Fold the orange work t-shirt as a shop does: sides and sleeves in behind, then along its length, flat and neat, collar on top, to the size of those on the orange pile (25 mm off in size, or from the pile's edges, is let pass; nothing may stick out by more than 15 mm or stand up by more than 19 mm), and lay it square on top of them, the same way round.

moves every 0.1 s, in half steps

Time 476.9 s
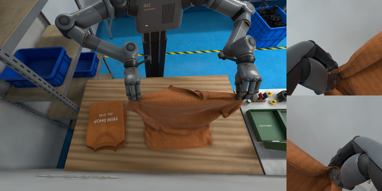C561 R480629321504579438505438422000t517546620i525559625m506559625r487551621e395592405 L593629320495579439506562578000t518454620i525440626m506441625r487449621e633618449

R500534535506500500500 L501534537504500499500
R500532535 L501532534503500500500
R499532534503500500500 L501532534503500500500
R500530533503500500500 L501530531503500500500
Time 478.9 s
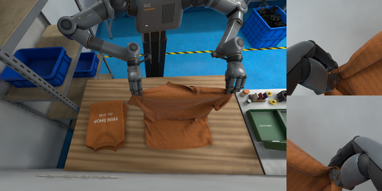C561 R480643336504582442505442419000t517546620i525559625m506559625r487551621e393597409 L593643334495582442507558581000t518454620i525440626m506441625r487449621e632623464

hold
hold
hold
hold
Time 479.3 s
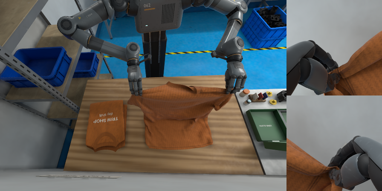C561 R480643336504582442505442419000t517546620i525559625m506559625r487551621e393597409 L593643334495582442507558581000t518454620i525440626m506441625r487449621e632623464

hold
hold
hold
hold
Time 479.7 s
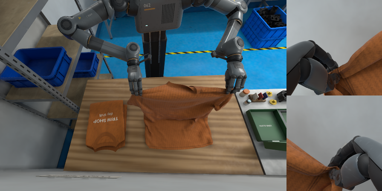C561 R480643336504582442505442419000t517546620i525559625m506559625r487551621e393597409 L593643334495582442507558581000t518454620i525440626m506441625r487449621e632623464

hold
hold
hold
hold
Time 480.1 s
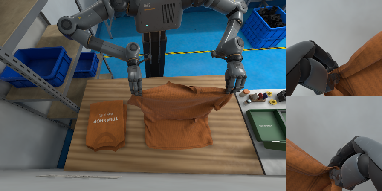C561 R480643336504582442505442419000t517546620i525559625m506559625r487551621e393597409 L593643334495582442507558581000t518454620i525440626m506441625r487449621e632623464

hold
hold
hold
hold
hold
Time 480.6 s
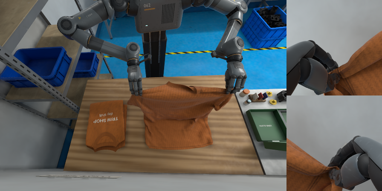C561 R480643336504582442505442419000t517546620i525559625m506559625r487551621e393597409 L593643334495582442507558581000t518454620i525440626m506441625r487449621e632623464

hold
hold
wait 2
R499500499 L501500499
R500500497 B499500500
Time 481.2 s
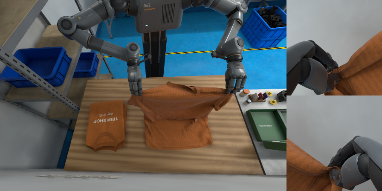C561 R480643335504582442505442419000t517546620i525559625m506559625r487551621e393597409 L593643334495582442507558581000t518454620i525440626m506441625r487449621e632623464

R502498493 L502498496 B497500500
R502498493 L502498493 B496500499
R502498493 L503498494500498500500 B495500499
R502500490 L503500492 B495500499
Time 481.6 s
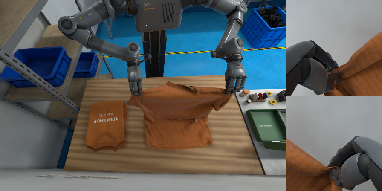C561 R480643335503582442505442419000t517546620i525559625m506559625r487551621e393598410 L593643334495582443506558581000t518454620i525440626m506441625r487449621e632623464

R502500487 L503500489 B494500499
R503500486 L503500486 B493500499
R504500483 L503498486 B492500499
R504498483 L506498486 B491500498
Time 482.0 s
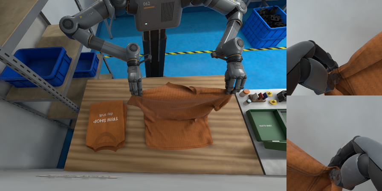C561 R480643335503582442504442418000t517546620i525559625m506559625r487551621e394599412 L593643334495582443507558581000t518454620i525440626m506441625r487449621e631624464

R505498482500498500500 L506498483 B490500498
R505500479e508494488 L505500482 B489500498
R507500478 L505500482501498499500 B488500498
R507500475 L507500480 B488500498
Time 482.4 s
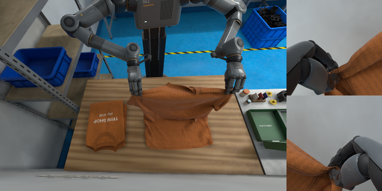C561 R480643335503582442504442418000t517546620i525559625m506559625r487551621e395598415 L592643334495582443507557582000t518454620i525440626m506441625r487449621e631624464

R507498475 L508498479 B488500497
R507498472500498500500 L507500475e501496477 B487500497
R506500471 L507500475e498500477 B486500497
R507500472 L508498476500498500500e497500479 B485500497
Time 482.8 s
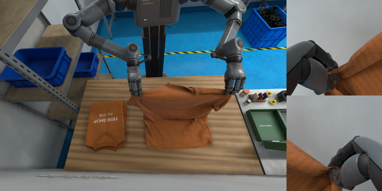C561 R480643335503582443504442418000t517546620i525559625m506559625r487551621e396600418 L592643333495582443507557582000t518454620i525440626m506441625r487449621e630623464

R510498472 L510498475e497500479 B485500497
R508498471500498500500 L510500475e495500477 B484500497
R508500468 L508500473499498499500e495502477 B484500496
R510500466 L510498472 B484500496
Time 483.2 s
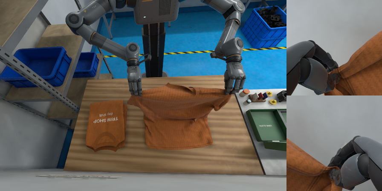C561 R480643335503582443504443418000t517546620i525559625m506559625r487551621e398600423 L592643333495582443507557582000t518454620i525440626m506441625r487449621e628623464

R510500466499498501500 L510498472500498500500 B484500496
R509498465 L510498472 B483500497
R510500466500498500500 L510502472 B483500496
R510498466 L511500471500498500500 B483500496
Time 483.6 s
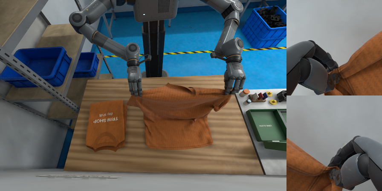C561 R480643335503582443505442418000t517546620i525559625m506559625r487551621e400602428 L592643333495582443507557582000t518454620i525440626m506441625r487449621e626623465

R510498466e516496482 L511498471 B483500496
R509500465500498500500 L511498471 B483500496
R510500464 L510500472499498499500 B483500496
R510500466 L510500472 B483500496
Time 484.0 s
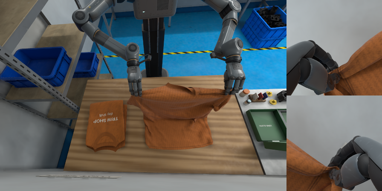C561 R480643335503582443505443418000t517546620i525559625m506559625r487551621e403602432 L592643333495582443507557582000t518454620i525440626m506441625r487449621e623623466

R510498466 L510498472500498500500 B483500497
R510498466500498500500 L511500474500498500500 B484500497
R511498468 L511500474 B484500496
R508500468 L510498472 B484500496
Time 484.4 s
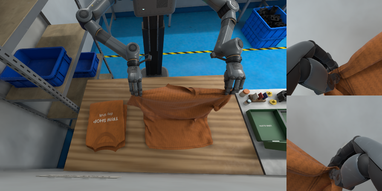C561 R480643335503582443504443418000t517546620i525559625m506559625r487551621e406604437 L592643333495582443507557582000t518454620i525440626m506441625r487449621e620623467

R507500469499498499500 L508498473500498500500 B484500496
R508498471e519498485 L508500476 B485500497
R510498472499498501500 L509500478 B486500496
R510498472 L511500476500498500500 B486500497
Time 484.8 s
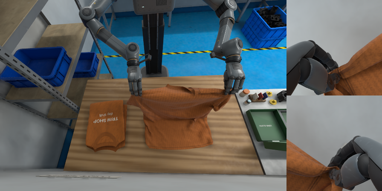C561 R480643335503582442505442418000t517546620i525559625m506559625r487551621e410604441 L592643334495582443507557582000t518454620i525440626m506441625r487449621e617622468

R510502472 L511500476 B486500497
R508500473500498500500 L508498479 B487500497
R507498478 L508498482499498499500 B489500497
R507498478 L508498482 B489500497
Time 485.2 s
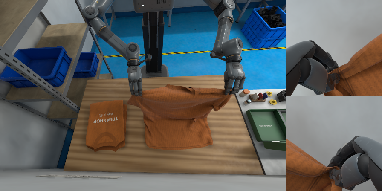C561 R480643335503582443505443418000t517546620i525559625m506559625r487551621e413605445 L593643334495582443507558581000t518454620i525440626m506441625r487449621e614621468

R507500478 L508500482 B489500497
R507500480 L506500483 B490500498
R506498483500498500500 L508498488500498500500 B492500498
R508498485 L506498489 B492500498
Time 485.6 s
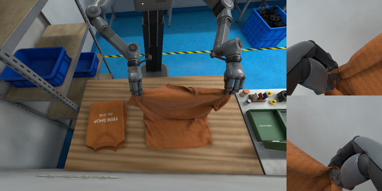C561 R480643335503582443505443418000t517546620i525559625m506559625r487551621e416606448 L593643334495582443507558581000t518454620i525440626m506441625r487449621e612620469

R505500485 L506500489 B493500498
R503500489 L505500490 B494500499
R505500490 L506498492 B495500499
R503500492 L503500494 B496500499
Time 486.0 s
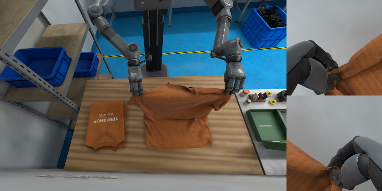C561 R481643335503582443505443418000t517546620i525559625m506559625r487551621e419606450 L593643334495582443507558581000t518454620i525440626m506441625r487449621e610619469

R502498493e504494499 L503500497500498500500 B497500499
R502500496e504492496 L503500497 B497500499
R503500497500498500500 L504500499
hold
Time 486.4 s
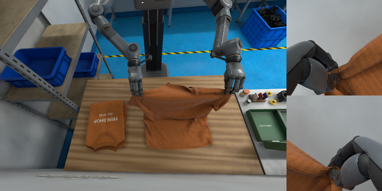C561 R481643335503582443505443418000t517546620i525559625m506559625r487551621e420605451 L593643334496582443506558582000t518454620i525440626m506441625r487449621e610619470

hold
hold
hold
hold
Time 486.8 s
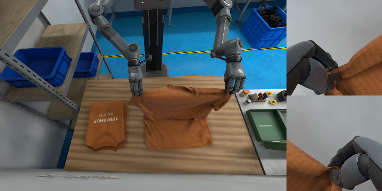C561 R481643335504582443505443418000t517546620i525559625m506559625r487551621e420605451 L594643334496582443506558582000t518454620i525440626m506441625r487449621e610619470

hold
hold
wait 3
R500508511 L500508511
R499516523 L500516521
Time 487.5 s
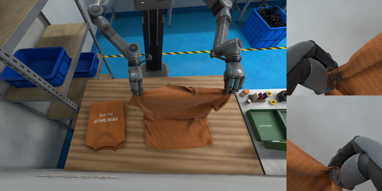C561 R481644337504582443505443418000t517546620i525559625m506559625r487551621e419605451 L593645336496582443506557582000t518454620i525440626m506441625r487449621e610620471

R499520528 L502520528
R497522530 L500520530
R497526532 L500526533503500500500
R499528534503500500500 L499526534
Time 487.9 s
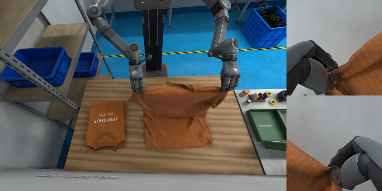C561 R481649342504582443505443418000t517546620i525559625m506559625r487551621e415608454 L593649341496582443506557582000t518454620i525440626m506441625r487449621e612624476

R500528535 L501528537
R500530538e484506512 L503530538
R500532541 L501532540
R498534542503502500500 L500534541503500500500
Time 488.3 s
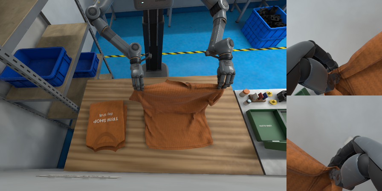C561 R481657352503583444505444418000t517546620i525559625m506559625r487551621e412611457 L593657351496583444506556582000t518454620i525440626m506441625r487449621e614630484

R498536542 L498536542
R500536544503500500500 L500534544
R499538547 L499538547503500500500
R501538548e485514516 L501538548
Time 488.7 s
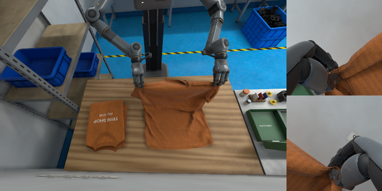C561 R481664360503583445505445417000t517546620i525559625m506559625r487551621e409615460 L593664359496584445506555583000t518454620i525440626m506441625r487449621e615635493

R499540550503500500500e487512515 L501540548503500500500
R499540550e488514516 L502540550
R501542551503500500500 L502540550503500500500
R501542551503500500500 L501542551
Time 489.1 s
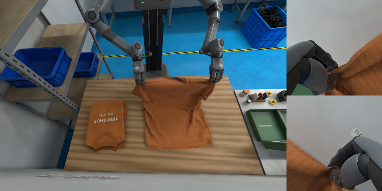C561 R481673371503584446505446416000t517546620i525559625m506559625r487551621e406618464 L593673370496585447507553584000t518454620i525440626m506441625r487449621e615640503

R501542551503500500500 L501542551503500500500
R499542552503500500500 L501542551
R501544551503500500500e494516517 L501542551501500499500
R501544551503500500500e495516515 L501546551504500499500
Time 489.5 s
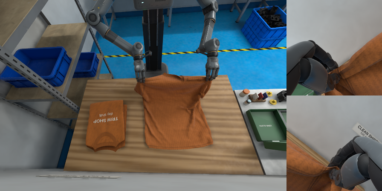C561 R481684384503586448505448415000t517546620i525559625m506558625r487551621e404623469 L593684383496586449507552585000t518454620i525440626m506441625r487449621e612645514

R501542548503500500500e495518515 L502542547
R502544547504500502500e498520515 L498544545503500500500
R508544544503500500500e504522513 L494544544
R512544543504502499500 L487542542503498500500
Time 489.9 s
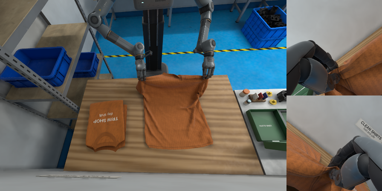C561 R482694394503587450505450413000t517546620i525559625m506558625r487551621e404627472 L592694393496587450507550586000t518454620i525440626m506441625r487449621e608649523

R521544541 L480544540504496499500
R529542538503504500500 L474542537504496499500
R534542537504506502500 L469542537503496500500
R535542536504504502500 L464540535503496500500
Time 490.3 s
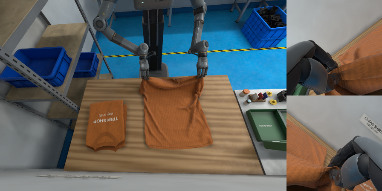C561 R489703403501588453502453412000t517546620i525559625m506558625r487551621e409635474 L586704402498588453504547588000t518454620i525440626m506441625r487449621e599654531

R535542533503504500500e534530501 L465540532503496500500
R534540531504506499500 L466538531503494500500
R531536528504506499500 L471538527503494500500
R527536527503506500500 L473536524503494500500
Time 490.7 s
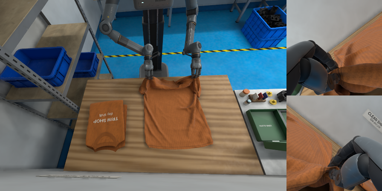C561 R495711408500589455499455411000t517546620i525559625m506558625r487551621e417642475 L580711407500589454501546589000t518454620i525440625m506441625r487449621e586660537

R527534524503506500500 L475536526504494502500
R524534524503506500500 L475534523503494500500
R525532521503506500500 L478532520503494500500
R523530519503506500500e534520504 L477530519503492500500
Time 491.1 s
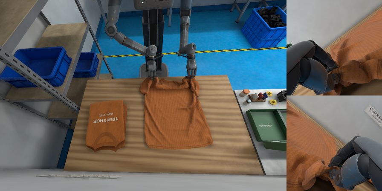C561 R501720414497590457494457410000t517546620i525559625m506558625r487551621e424648477 L574720413502590457496543590000t518454620i525440625m506441625r487449621e574662540

R522528518503506500500e534516504 L478528517503492500500
R519526515503508500500e534518507 L479528516503494500500
R518524514503508500500 L482524513503494500500
R519524515503506500500 L484524512503492500500e453500499
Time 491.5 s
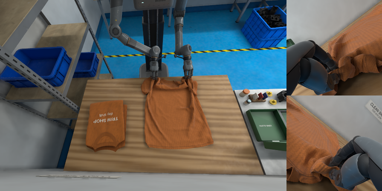C561 R505725417495591459490458410000t517546620i525559625m506558625r487551621e431652479 L570725416503591458492542591000t518454620i525440625m506441625r487449621e561663541

R518522514501506499500 L485520511503494500500
R514518509501506499500 L485518511501496499500
R508508503 L491510505500496500500
R503502503
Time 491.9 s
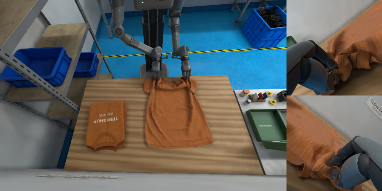C561 R508729419494591460486459410000t517546620i525559625m506558625r487551621e436654480 L567729418505591460488541591000t518454620i525440625m506441625r487449621e552663540

hold
hold
hold
hold
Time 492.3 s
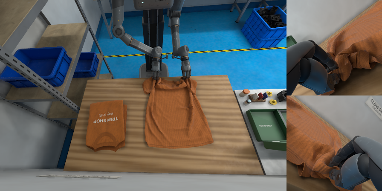C561 R508729419494591460486459410000t517546620i525559625m506558625r487551621e436654481 L568729418505591460488541591000t518454620i525440625m506441625r487449621e552663540

R497500506 L501500507501502499500
R495500513501498501500 L504500516503502500500
R496500520503496500500 L508500520503502500500e532498520
R496500522 L506500522e535496520
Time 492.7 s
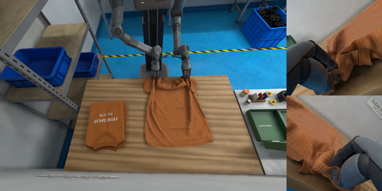C561 R507729422495592461488460409000t517546620i525559625m506558625r487551621e435654481 L569729422505592461490539591000t518454620i525440625m506441625r487449621e556663543

R493502525503498500500 L509502524503504500500e533494521
R490502525503496500500 L507502526504504502500e533492521
R490502525504496499500 L507502526504504502500
R489502526504496499500 L510504529504504502500
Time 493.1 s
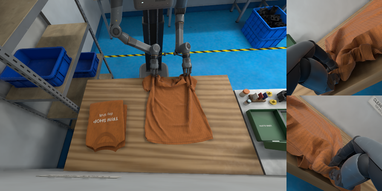C561 R505729427496593463490462408000t517546620i525559625m506558625r487551621e431654483 L570729427504593463492537592000t518454620i525440625m506441625r487449621e563661548

R489504526504496499500 L512504527504504502500
R490504525506496500500 L510504526506504500500
R490504525504496502500 L512504525504506499500
R490506525503496500500e484496501 L512506525504506499500
